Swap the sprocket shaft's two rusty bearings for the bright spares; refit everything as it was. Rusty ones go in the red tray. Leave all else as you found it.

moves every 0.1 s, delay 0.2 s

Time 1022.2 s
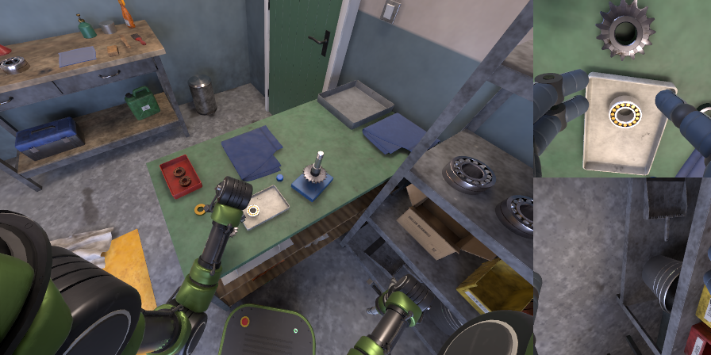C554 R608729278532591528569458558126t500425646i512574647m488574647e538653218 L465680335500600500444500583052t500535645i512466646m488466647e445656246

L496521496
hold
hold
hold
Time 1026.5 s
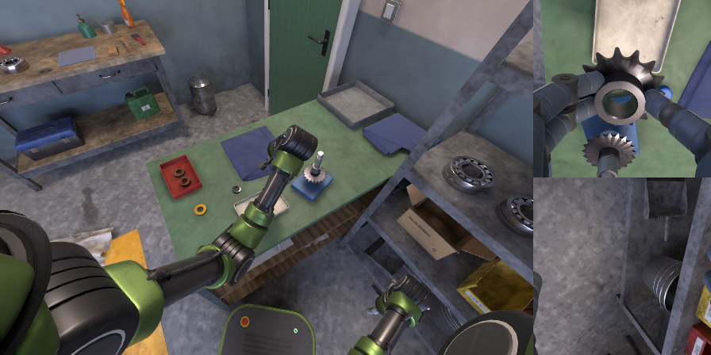C554 R607729278532591528569458558126t500425646i512574647m488574647e537653218 L516652367500600500445500583029t500523644i512478645m488475646e480639293

L555473533
L554473533
L553477532500501499500
L551484531
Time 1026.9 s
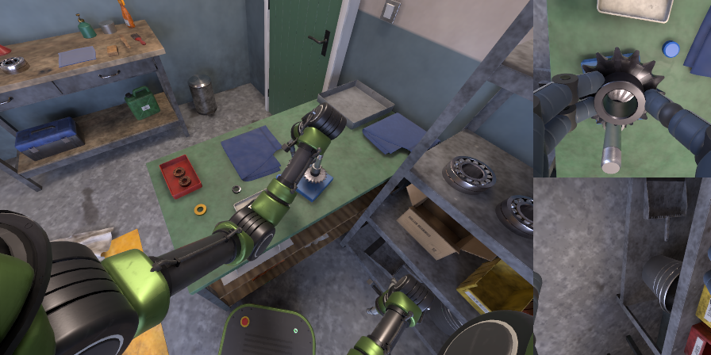C554 R607729278532591528569458558126t500425646i512574647m488574647e537653218 L532645377499600500445500583029t500523644i512478645m488475646e493623304

L541496525
L526508515
L511513506
L502510501
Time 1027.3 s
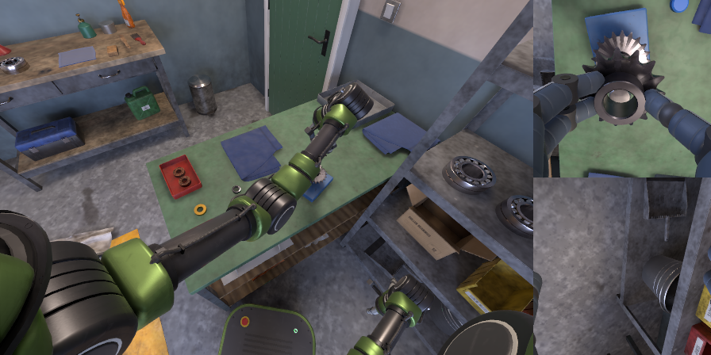C554 R607729278532591528569458558126t500425646i512574647m488574647e537653217 L549641387500600499445500584029t500523644i512478645m488475646e502607311

hold
hold
hold
L499499499
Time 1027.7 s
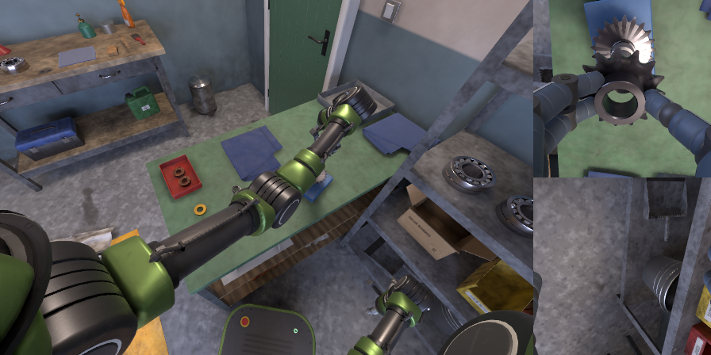C554 R607729278532591528569458558126t500425646i512574647m488574647e537653217 L550644388500600500445500584029t500523644i512478645m488475646e503607311

hold
L497501499500500499500t500475490m500526490
L496502500499500498500
L495504500499500497500
L497505500
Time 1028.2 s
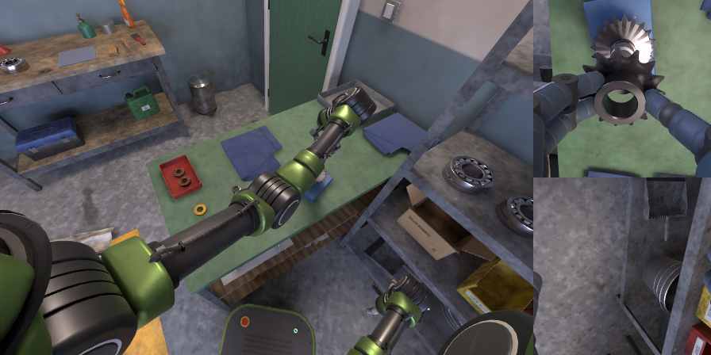C554 R607729278532591528569458558126t500425646i512574647m488574647e537653217 L550645388501600500445501584029t500524644i512478645m488475646e502607311

L498506499
L499506499
L498504499
L498502499
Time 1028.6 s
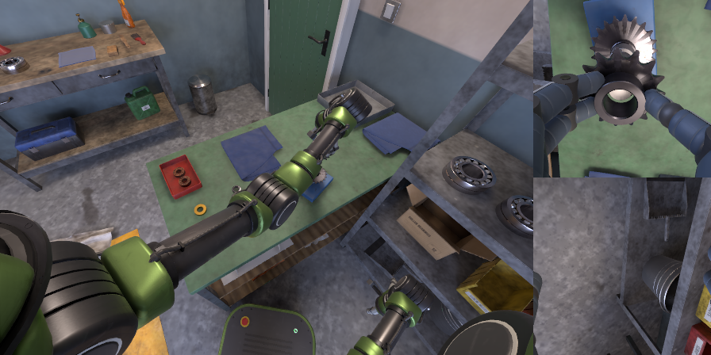C554 R607729278532591528569458558126t500425646i512574647m488574647e537653217 L550648388503600499445503584029t500524644i512478645m488475646e501608311

hold
hold
hold
L499506499
L499516499
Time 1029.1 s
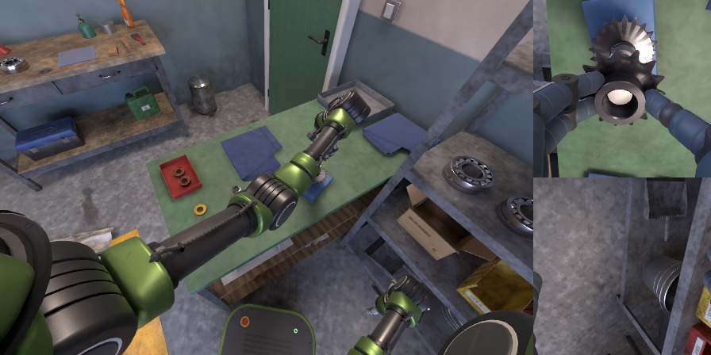C554 R607729278532591528569458558126t500425646i512574647m488574647e537653217 L549648388503600499445503584029t500524644i512478645m488475646e501609310

L499528499
L499534499
L499534499
L499529499
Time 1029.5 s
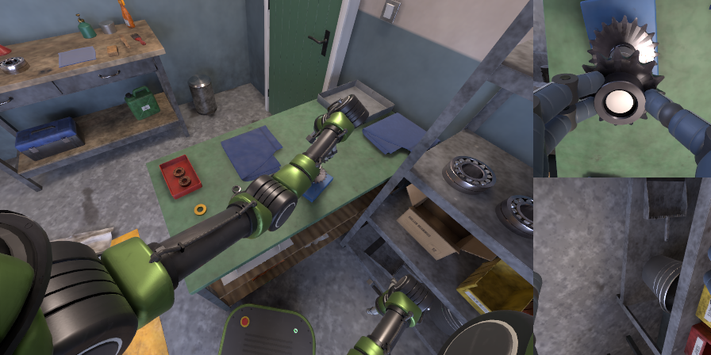C554 R607729278532591528569458558126t500425646i512574647m488574647e537653218 L550654388503600499445503584029t500524644i512478645m488475646e500610310

L499521499
L498514499
L498507499
hold
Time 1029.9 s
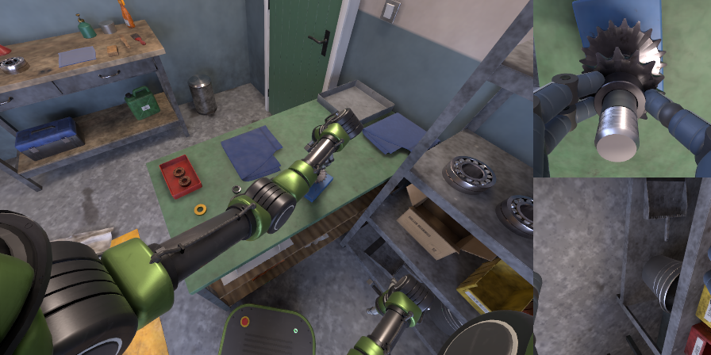C554 R607729278532591528569458558126t500425646i512574647m488574647e537653218 L550664388503600499445503584029t500524644i512478645m488475646e500611309

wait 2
L499499499
L499500499t500481494i500515496m500520493
L499499499t500493498i500505499m500507498
Lt500501500i500499500m500499500
L499498499t500502500i500498500m500498500
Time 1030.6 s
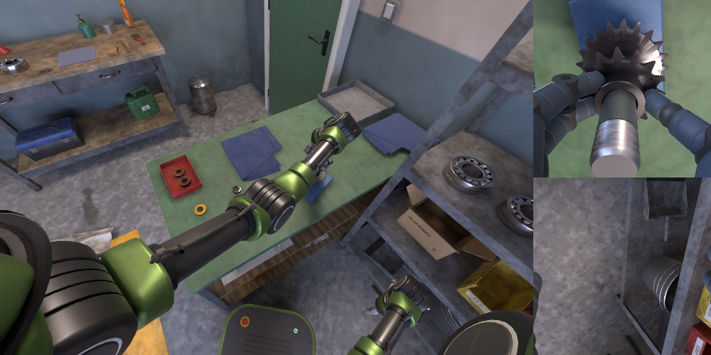C554 R607729278532591528569458558126t500425646i512574647m488574647e537653218 L550666388503600499445502584033t500525644i512477646m488474646e500611309

L499497499t500503500i500497500m500497500
L499488499t500504500i500496500m500496500
L499478499t500513501i500486500m500489500
L499466499t500513501i500486500m500488500
L498459498
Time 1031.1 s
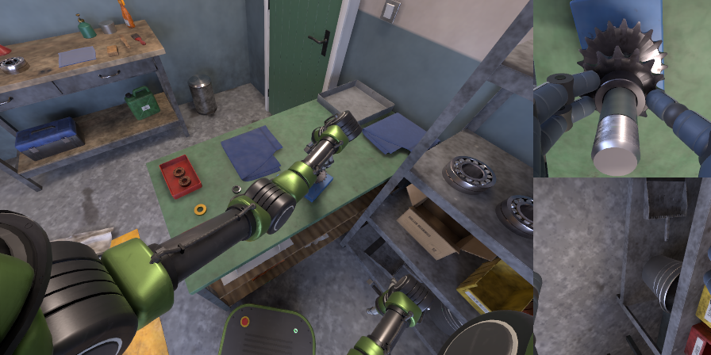C554 R607729278532591528569458558126t500425646i512574647m488574647e537653218 L550663388503600499445502584044t500531645i512471646m488469646e500611309

L498454499t500505500i500494500
L495454497
L482464490
L466479481500501500500
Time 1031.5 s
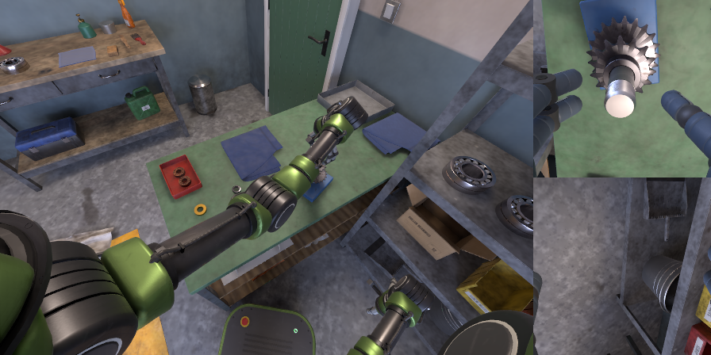C554 R607729278532591528569458558126t500425646i512574647m488574647e537653218 L549647388503600499445502584064t500541645i512460646m488460646e501609310

L452499473500501501500
L446514469500502501500
L444525467
L444529467500502501500
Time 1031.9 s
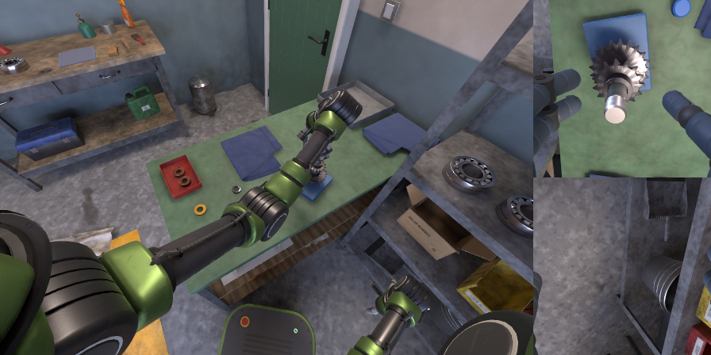C554 R607729278532591528569458558126t500425646i512574647m488574647e537653218 L535647380503600500447502585064t500541645i512460646m488460646e493622305

L443530467500502501500
L444530467
L443530468500502501500
L444530468
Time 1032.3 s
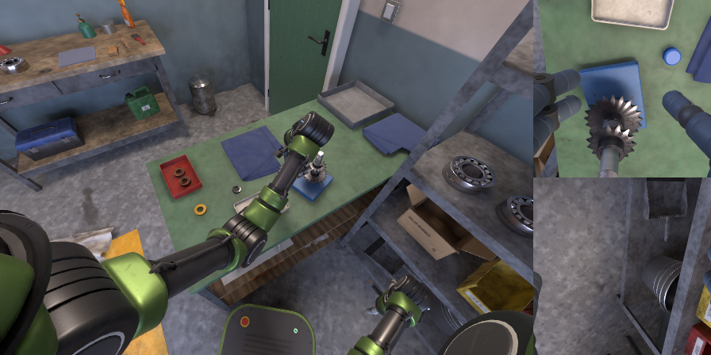C554 R607729278532591528569458558126t500425646i512574647m488574647e537653218 L519655371502600500448501585064t500541645i512460646m488460646e480638294

L444530468500502501500
L445531468
L447535469500502502500
L451540472
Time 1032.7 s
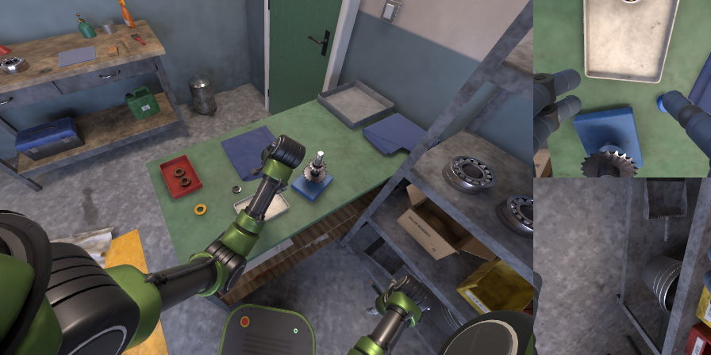C554 R607729278532591528569458558126t500425646i512574647m488574647e537653218 L501666361502600500450501586064t500541645i512460646m488460646e467649281

L461547478
L473551484
L485547490
L493537495
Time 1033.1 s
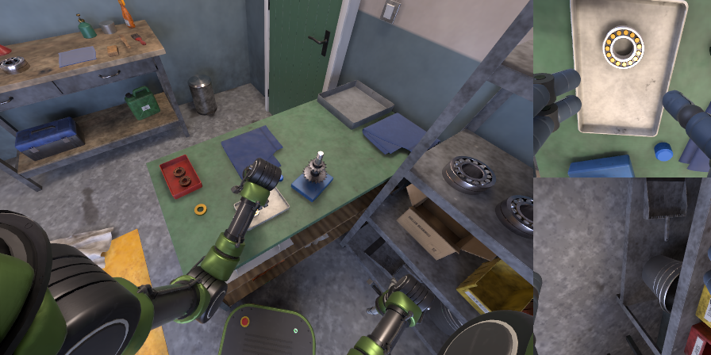C554 R608729278532591528569458558126t500425646i512574647m488574647e538653218 L487680353500600500451500587064t500541645i512460646m488460646e456654267

L498523498
hold
hold
hold
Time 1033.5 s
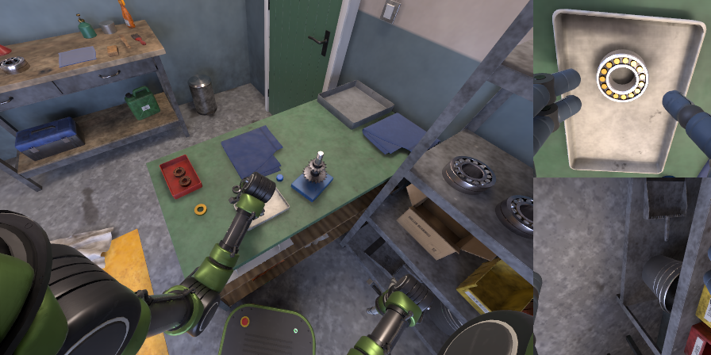C554 R608729278532591528569458558126t500425646i512574647m488574647e538653218 L486690352500600500451500587064t500541645i512460646m488460646e454655264

hold
L498506498
L498513497
L498518497
L499519499
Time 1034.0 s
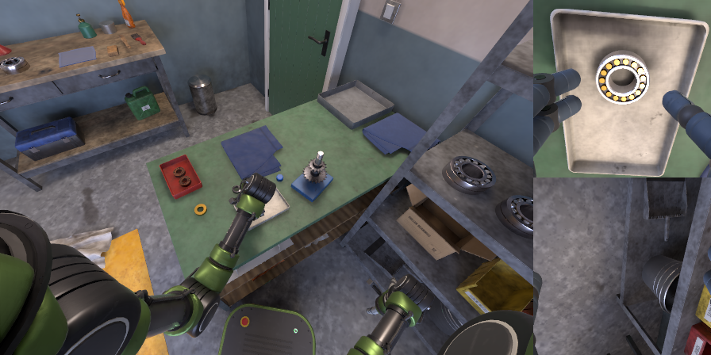C554 R608729278532591528569458558126t500425646i512574647m488574647e538653218 L485692352500600500451500587064t500541645i512460646m488460646e454655263

L499517499
L499513499
L499508499
hold
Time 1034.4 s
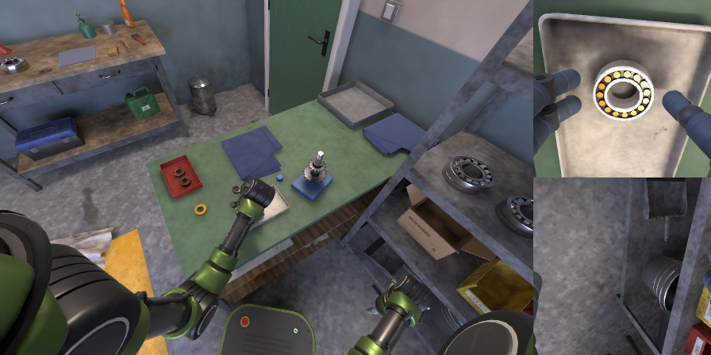C554 R608729278532591528569458558126t500425646i512574647m488574647e538653218 L485697352500600500451500587064t500541645i512460646m488460646e453655262

hold
L500500499
hold
hold
hold
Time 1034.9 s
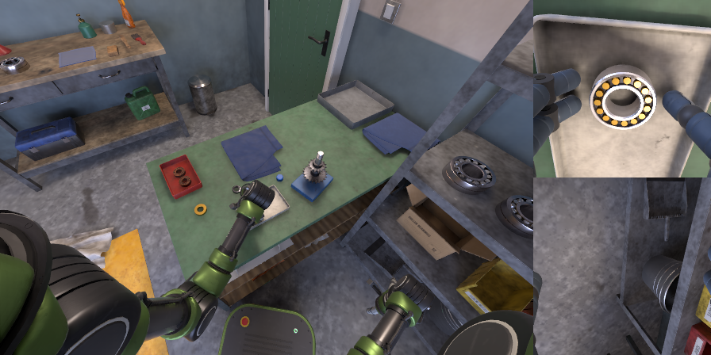C554 R608729278532591528569458558126t500425646i512574647m488574647e538653218 L485699352500600500451500587064t500541645i512460646m488460646e453655261

Lt500496500i500504500m500504500
Lt500488500i500512500m500512500
Lt500488500m500512500
Lt500496500i500503500m500503500
Lt500491498i500506499m500506499
Lt500481494i500513497m500515496
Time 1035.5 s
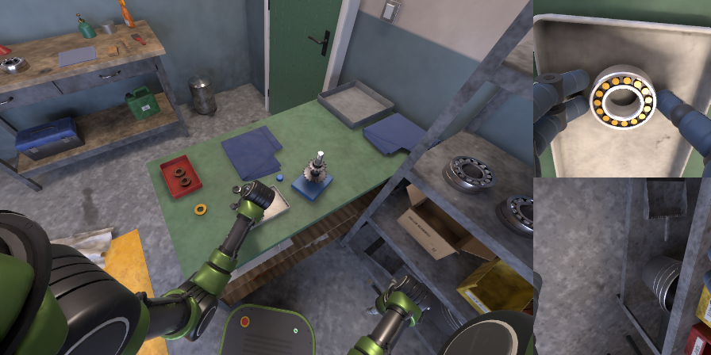C554 R608729278532591528569458558126t500425646i512574647m488574647e538653218 L485699352500600500451500587046t500532645i512469646m488468647e453655261

L500498499t500475491i500518495m500521494
L500490499i500518495
L500479500t500474491i500522494m500525493
L502462501
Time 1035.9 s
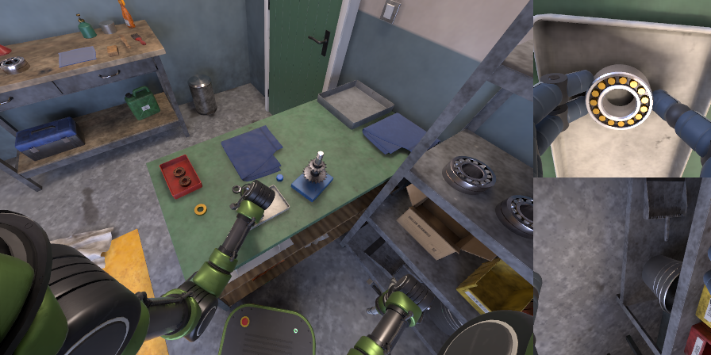C554 R608729278532591528569458558126t500425646i512574647m488574647e538653218 L485698351500600500451500587042t500529644i512470646m488468646e453655261

L505449503t500475492
L512441507500501500500
L520440511
L530444516
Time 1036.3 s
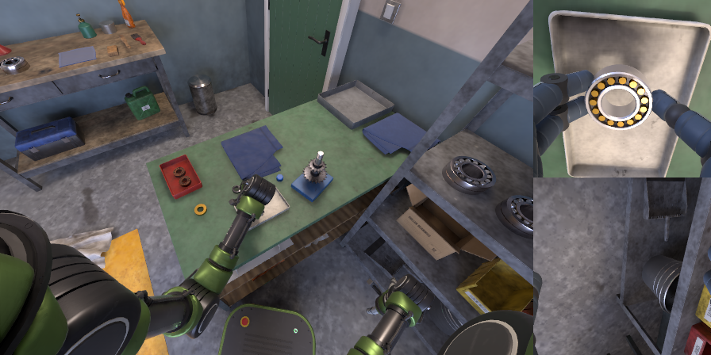C554 R608729278532591528569458558126t500425646i512574647m488574647e538653218 L486687352500600500451500587042t500529644i512471646m488469646e455655265

L539450520
L546457524
L550463527
L552467528
